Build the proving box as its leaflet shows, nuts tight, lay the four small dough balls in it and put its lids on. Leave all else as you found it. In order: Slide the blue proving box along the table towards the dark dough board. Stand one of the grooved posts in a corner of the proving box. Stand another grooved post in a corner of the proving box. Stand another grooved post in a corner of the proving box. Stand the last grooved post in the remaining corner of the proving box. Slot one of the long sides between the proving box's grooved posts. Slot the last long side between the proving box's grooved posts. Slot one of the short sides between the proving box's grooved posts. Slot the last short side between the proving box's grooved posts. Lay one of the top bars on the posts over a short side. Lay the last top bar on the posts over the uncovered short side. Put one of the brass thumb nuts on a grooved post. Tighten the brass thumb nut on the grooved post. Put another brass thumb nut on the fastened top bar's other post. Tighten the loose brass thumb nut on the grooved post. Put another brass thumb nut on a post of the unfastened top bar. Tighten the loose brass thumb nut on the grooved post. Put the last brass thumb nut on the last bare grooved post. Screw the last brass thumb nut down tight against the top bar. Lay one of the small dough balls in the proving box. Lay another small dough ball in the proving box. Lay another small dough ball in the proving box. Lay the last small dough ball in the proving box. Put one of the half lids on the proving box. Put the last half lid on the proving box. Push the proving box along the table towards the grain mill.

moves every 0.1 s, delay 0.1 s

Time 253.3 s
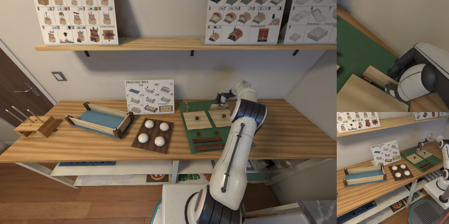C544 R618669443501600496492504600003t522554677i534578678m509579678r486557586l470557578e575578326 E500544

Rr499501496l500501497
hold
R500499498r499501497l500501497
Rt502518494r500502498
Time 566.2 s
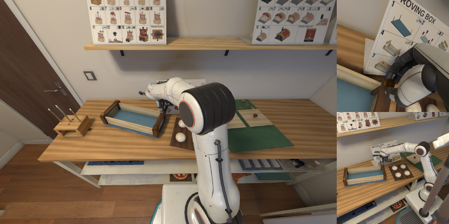C544 R491653416500600500544500590017t519547676i535585677m509585677r486560580l469559572e520544298 E500544

R502499499500533500500t507531489r499501499
R501499499500538500500
R501499499500535499500
R501499499500522499500
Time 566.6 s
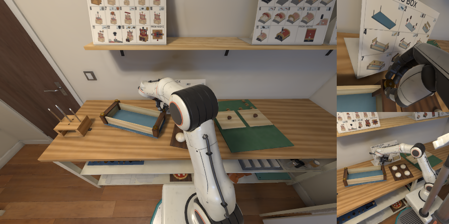C544 R491653416499600500578501563017t519547676i535585677m509585678r485561579l469559572e515549304 E500544

R502499499500509499500
Rt510531488
hold
R502499499499502500500
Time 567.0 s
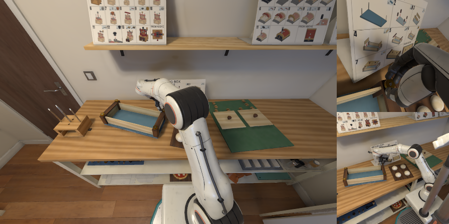C544 R491653416500600500586500552017t518547676i535585677m509585678r485561579l469559572e511553308 E500544

R502499499500511500500t511531488
R502499499500521500500
R502499499500526500500
R502499499500527500500
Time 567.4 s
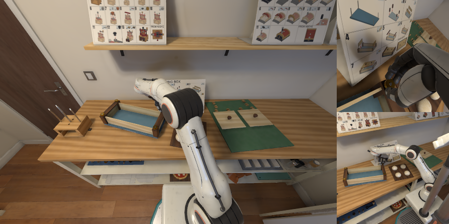C544 R491653416500600500594500534017t517547675i535585677m509586678r485561579l469559572e509556311 E500544

R502499498500526500500t513531489i495484495
R502499498499524500500
R501499499499516500500t516531488i496484494
hold
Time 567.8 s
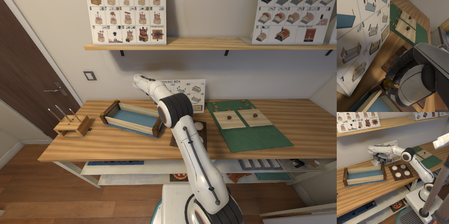C544 R491653415500600500600500498014t516549675i534586678m508583677r485561579l469559572e505566320 E500544

Rt506521492i497485494
hold
R501505501500499500500t504520492i498489496
R501505501500496500500t503512496i499494498m500495496r500499502l501499502
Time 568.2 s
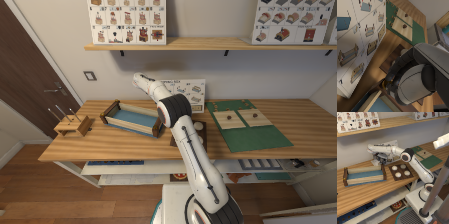C544 R491652416500600500600500496004t520556673i533581676m508581677r485561579l469559572e505568322 E500544

R501504501499494500500t502497501i500504501m501504500r500499506l501498505
R501502501t501486503i501510502m501510501r501495510l502496509
R501500501500495500500t500484503i501511502m501512502r500497510l501497509
R501498500500480500500t501482504i501510502r500499507
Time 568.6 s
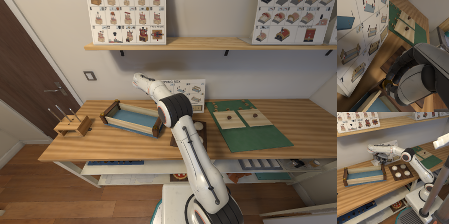C544 R491652416500600500600500501013t520554673i533588677m509588677r486557588l470556580e505567320 E500544

R499497499500464500500t502482504i500503500m500502501r500500503
R500496498500457501500t501493502r500500502l500500502
R501496497500455501500t500502500i500499500m500499500
R501498497501455501500t499505499
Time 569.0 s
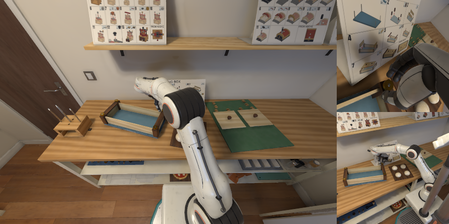C544 R491651416500600499587500550036t522535678i534593678m509592678r486557593l470555584e510555311 E500544

R500498498501455501500
R501498498501457501500
R502498498501459501500t500501500
R501500497501464501500
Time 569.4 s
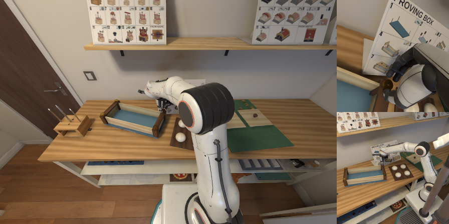C544 R491651416501600498538501592031t521540677i534592678m509592678r486557594l469555585e519544298 E500544

R501503498501469502500
R501504499501477502500t500505500i500494500m500495500
R502502500501487502500
R502501500501495501500t500505500i500493500m500495500
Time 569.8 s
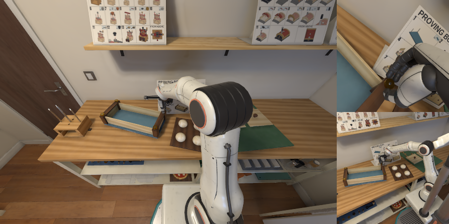C544 R491653416501600499499501600025t521543677i534589679m509590678r486557594l469555585e525542295 E500544

Rt500501500i500498500m500499500
Rt501513496i499494497m500494497r500501498l501501498
Rt502525492i498488496m499489495r500500496l501501496
Rt503533487i497484494m499485493r500500496
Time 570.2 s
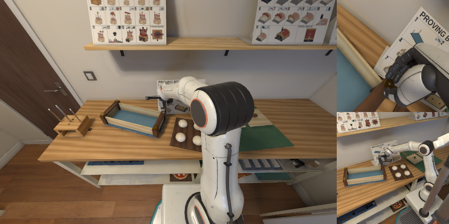C544 R492653416500600500497500600021t522545677i534587678m509587678r486557592l470556584e526542295 E500544

Rt502529489i497485495m499487494r500500496l501501496
R501500499500499500500t503531488i497484494m499485493r500500496l501501496
Rr500501496
Rt502530489m500486494r500501496l500501497
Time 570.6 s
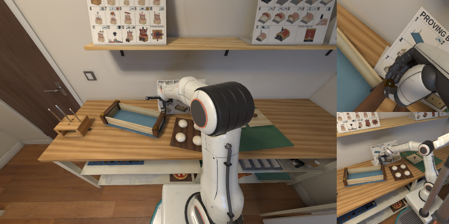C544 R492653416500600500497500600018t522547676i534586678m508587677r486557587l470557578e526542295 E500544

Rr500501496l500501497
R501500499500504500500
R501500499500512500500r500501496l500501497
R500500499500519500500
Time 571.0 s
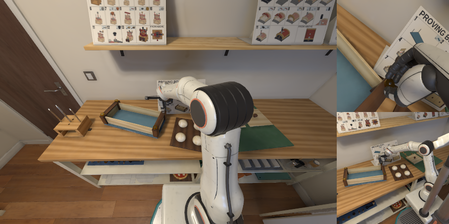C544 R492653416500600499501501600018t522547676i534586678m509587677r486558583l470558575e526542295 E500544

R500500499501524500500
R501499500501529500500t505530489m499485494r499502499l500501499
R502499500500534499500
R502499500500536499500t510530489r499502499
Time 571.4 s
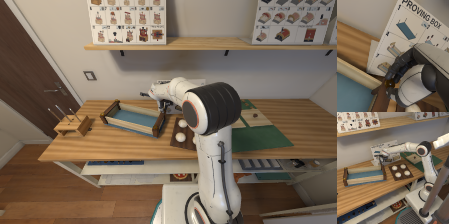C544 R491653416499600500539501592016t515548675i535584677m508587677r486560580l469559573e522543297 E500544

R503499500500538499500t513529489m500484493
R503500498500530499500t516529490i496489496
R502504497499515499500t508520493i497491497m499487494
Rt508522492m499487494
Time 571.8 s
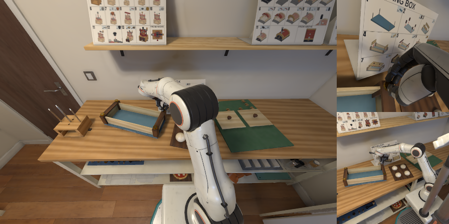C544 R491652416499600501575500566004t516556673i533578675m509585677r485561579l469560572e515549304 E500544

R502505497499501499500
hold
hold
R502505497499498500500t509519493i499494498m499488495r500500501l501499501
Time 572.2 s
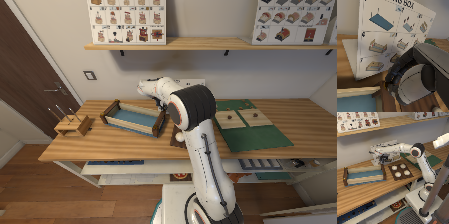C544 R491652417500600501576500565004t515556673i533578675m509585677r485561579l469560572e514549305 E500544

R502505497499496500500t507505498i500502500m500496498r500497504l501498505
R502503497499497499500t506490502i501511502m500505500r500497509l501497509
R502501497499496499500t505485503i501514503m500508501r500498507l501497509
R501499498500482500500t505483504i501515503m500509502
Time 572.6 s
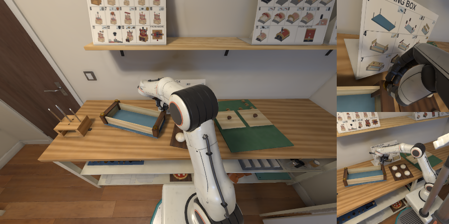C544 R491652416500600500573500569009t518555673i533584676m509586676r486558587l469557579e514549304 E500544

R500497498500466501500t504482504i500506501m500504501r500500503l501499504
R501497496500459501500t503487502i500501500r500500503
R502497497500460501500t500499500r500500503
R502501498500466501500t499504500r500500503
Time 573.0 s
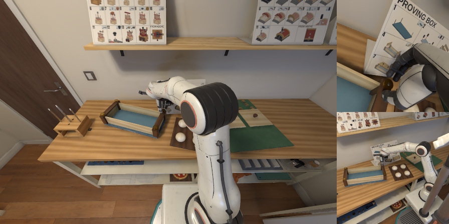C544 R491651416501600499532501595036t523535677i534593678m509593678r486557591l470555585e521544297 E500544

R502504499501473501500t498506500i500497500m500497500
R501504500501483502500t499507500i500494500m500495500
R501502500501492502500t499506500m500495500
R501501500501496501500t500506500i500494500m500495500
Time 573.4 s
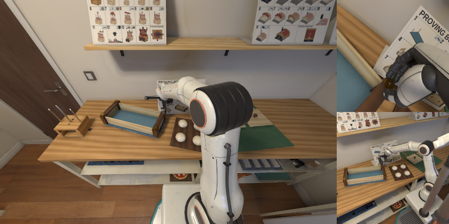C544 R491653416501600499498501600025t521543677i534589678m509589678r486557593l470555585e525542295 E500544

Rt500501500i500499500m500499500
Rt501513496i499494498m500495498r500500499l500500498
Rt502526491i498489496m499490495r500500496l501500496
Rt503535487i497484494m499485493
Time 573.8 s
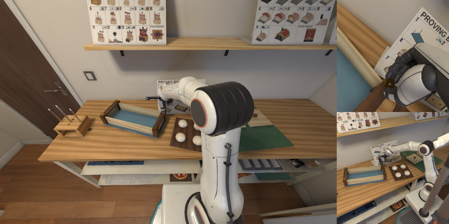C544 R491653416500600500496500600021t522545677i534586678m509587678r486557593l470555584e526542295 E500544

Rt503533487r500500496l501501496
R501499499500501500500i497483495m500485494r500500496l501501496
R501499499500507500500r500501496
R501499499500514500500t502532488i497483494r500501496l500501497
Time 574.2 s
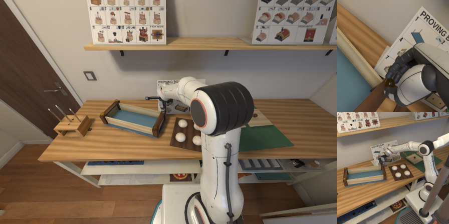C544 R492653416500600500498500600019t522547676i534586678m509587677r486557587l470556578e526542295 E500544

R501500499500520500500m499484493r500501496l500501497
R501499500500523500500
R501499500500528499500t506532488i496485494r500501496l500501497
R502499500500529499500
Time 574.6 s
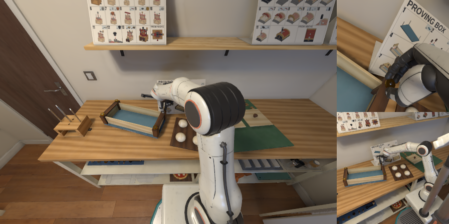C544 R491654416499600500529500596017t516547676i535584678m509587677r486558583l470557575e523543296 E500544

R502498499500520499500t511532489r499502498l500501498
R503498499t515532489r499502499l500501499
hold
Rt517532489m499483493r500502499
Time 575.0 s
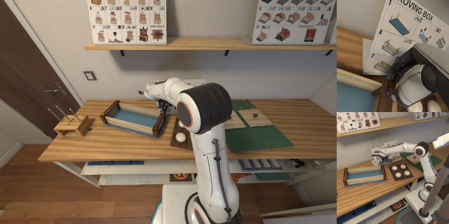C544 R491654416500600500549500587016t513548675i535582677m509587678r486560580l469559573e519545299 E500544

R504498499500502500500
R504498499500511500500t518532488
R504498499499520500500
R503498499499524499500t519533488
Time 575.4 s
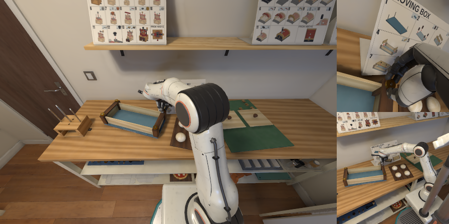C544 R491654416499600500558500582016t514547676i535583677m509587678r486561579l469559572e518545300 E500544

R503498498500523499500
R503499498500515500500
hold
Rt520533487m499482491
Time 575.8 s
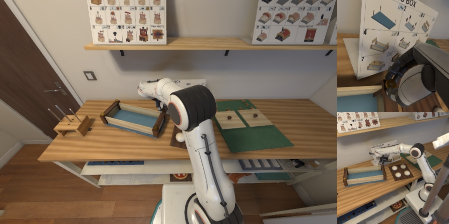C544 R491654416500600501576500565017t515547676i535582677m509588678r486561579l469559572e514549304 E500544

hold
Rt515526492i497490497m499486494
R504498498499499500500t505509498i499497499m500495499
R504497498499497499500t499500500i500501500m500500501
R504497498500498500500t499499500m500501500
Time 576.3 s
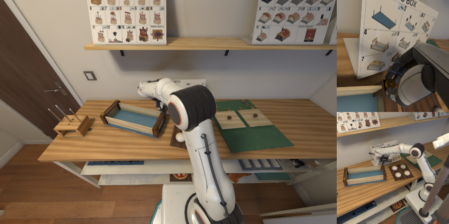C544 R491653416500600500574500567018t515547676i535583677m509588678r486561579l469559572e514549304 E500544

R503496498t500499500i499501500m500502500
R501485497500500500500t500499499i499501499m500503499
R498476492500501500500
R492477472500503500500t502493500i500508500m500507500r500499502l500499502
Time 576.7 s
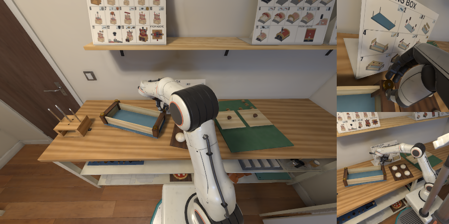C544 R492651416500600500573500568023t515544676i534585677m509590678r486561580l469559572e515548303 E500544

R486487451499506500500t504491501i500511501m500508500r500500505l501497507
R482492437500508500500t505492501i500510501m500506500r500498506l501498505
R481494435499508500500i499505501r500495506l502497505
R483496439498507500500t502499500r500496506l501498504
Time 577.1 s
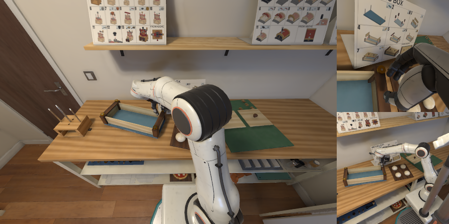C544 R486644398500600501578499562040t519536677i534596678m509598678r486560584l469557578e516542292 E500544

R485498445498507500500r500498505l501498504
R489503459498505500500t501500500
R494508477498503500500r500500503l500501502
R498507490
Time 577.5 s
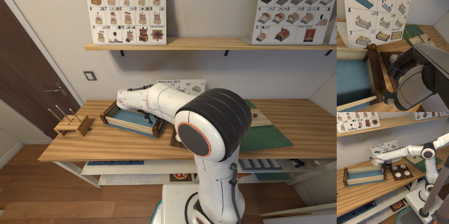C544 R478643376500600502584499554042t521535677i533598678m509598678r486556591l470554582e517538282 E500544

R501503496r500501502l500501502
hold
R501499499499500500500
hold
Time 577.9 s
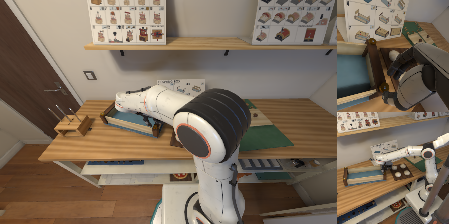C544 R478645374500600501585500553042t521535677i533598678m509598678r486557593l470555584e517539282 E500544

hold
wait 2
R501500500
R502500500
hold
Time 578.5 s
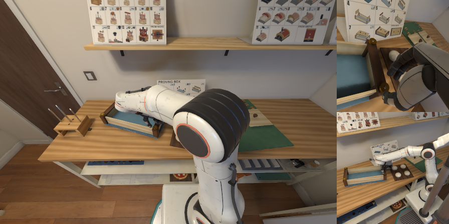C544 R478645374500600500585500553042t521535677i533598678m509598678r486557594l470555585e516539282 E500544

hold
hold
R500503498
R499508497
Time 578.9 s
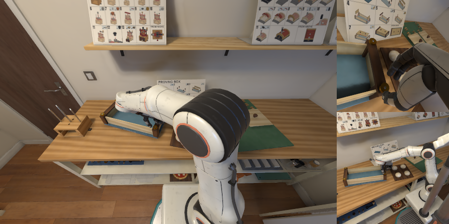C544 R478645374500600500585500553042t521535677i533598678m509598678r486557594l470555585e517539282 E500544

R500510498
R501510499
R501511499
R501511499
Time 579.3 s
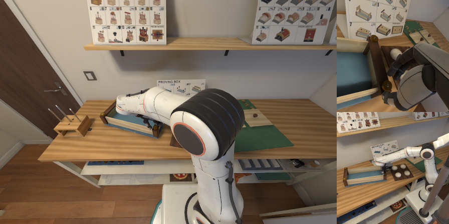C544 R477650373500600500585500553042t521535677i533598678m509598678r486557594l470555585e515539283 E500544

R501508499
R501505499
hold
hold
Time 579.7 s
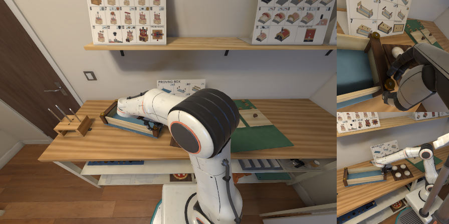C544 R477653373500600500585500553042t521535677i533598678m509598678r486557594l470555585e514540284 E500544

Rt500503500i500496500m500497500
Rt500505500i500494500m500495500
Rt500505500i500494500m500495500
Rt500504500i500494500m500495500
Rt500504500i500494500m500495500
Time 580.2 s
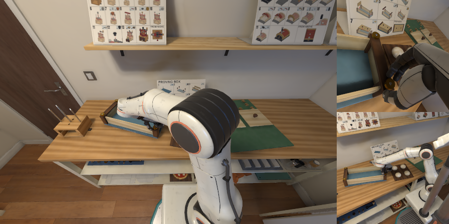C544 R477653373500600500585500553033t521539677i534593678m509594678r486557594l470555585e514540284 E500544

Rt500504500i500493499m500495500
Rt500504500i500498499m500495500
Rt500504500m500495500
Rt500499500m500495500
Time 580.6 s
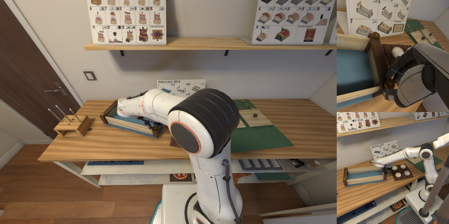C544 R477653373500600500585500553024t521543677i534588679m509588678r486557594l470555585e514540284 E500544

Rt500505499i499495499m500498499r500500499l500500499
Rt501510497i499493498m500496497r500500496l501500496
Rt501515496i499491498m500494497l501501496
Rt501512496i499493498m500495497r500500496l501501496
Rt501510497m500495498r500500496l501501496
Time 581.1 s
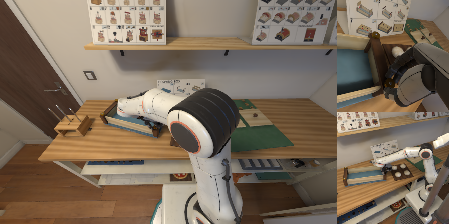C544 R477654373500600500585500553020t521545676i534587678m509586678r486557590l470556581e514540284 E500544

Rr500500496
Rr499501496l500501497
Rr499501496l500501497
R501499499500502501500t502513497i498492498m499494498r500501496l500501497
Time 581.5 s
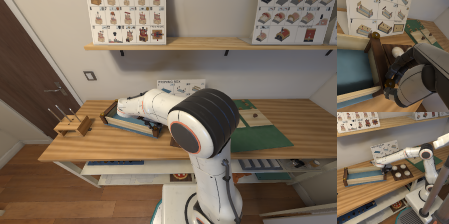C544 R477654373500600500585500553020t521545676i534587678m509586678r486557585l470557577e514540284 E500544

R501499499500515501500t502520494i498489497m499490496r500501497l500501497
R500499500500530500500t502521493i498488496r500502498l500501498
R500500500499536500500t504524492i498486495m500489495r499502498
R501500499499535500500t507523493i497488496l500501499
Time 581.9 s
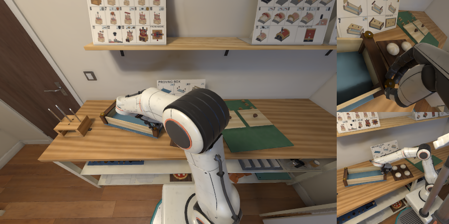C544 R477654373500600501594500533019t518546676i534586678m509586678r486559581l469558573e510543289 E500544

R501499498499522500500t511525492i497488496m499485494r499502498
Rt513529490i497487496m499483493
R501499499500501501500t514530489i497485495m499483492
Rm499485493
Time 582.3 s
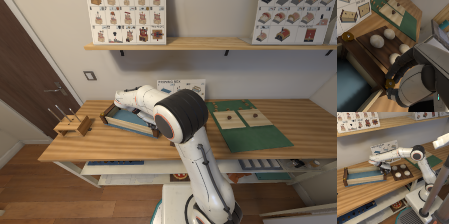C544 R477654373500600500600500501018t515547675i535586678m509586678r485561579l469560572e506547295 E500544

Rt514530489i496484494
R501499500500502500500
R501499500500511500500
R501499500500519500500t515530489
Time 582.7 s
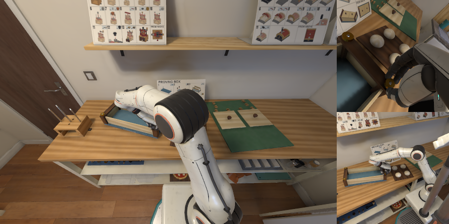C544 R477654373500600500600500500017t515548675i535586678m508585677r485561579l469560572e506547296 E500544

R502499500499523501500
R502499500499523501500t518530489i496483494
R501500499499515500500
hold
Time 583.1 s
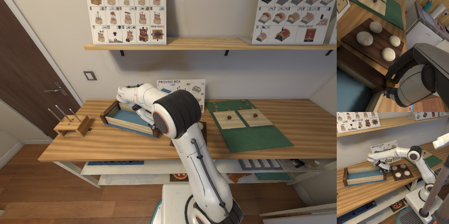C544 R477653373500600500596500471017t519547676i535584677m508586677r485561579l469560572e504552302 E500544

hold
R501500497500511501500
R501500497500521500500
R501500497500525500500
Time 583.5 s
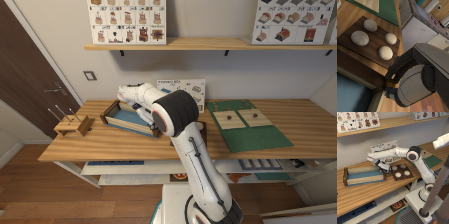C544 R477653374500600500593500462017t519547676i535584677m508587677r485561579l469560572e503553304 E500544

R501500497499523500500
R501500497499515501500t515530489i495486494m500482492
hold
hold
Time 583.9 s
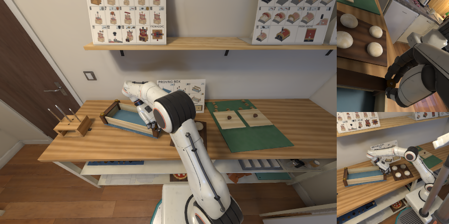C544 R477654374500600500578500438017t517548675i535583677m508588678r485561579l469560572e503557309 E500544

Rt518530489
Rt514523492i497489496m499486494
R500499496500499500500t505508498i499496499m500495498
R500498496500497500500t500499500i500501500m500501500
Rt500499500m500501500
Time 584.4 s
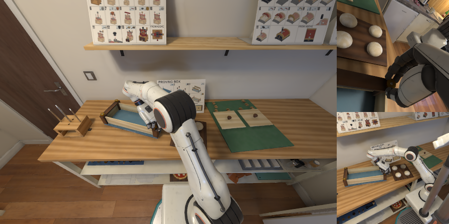C544 R477654374500600500578500438018t517547675i535584677m509588678r485561579l469560572e503556308 E500544

R500498497500500500500t500498500i499502500m500502500
Rt500499500i499501500m500502500
Rt501495500i499505500m500506500r500499502l500499502
Rt503495501i499506500m500503500l500500504
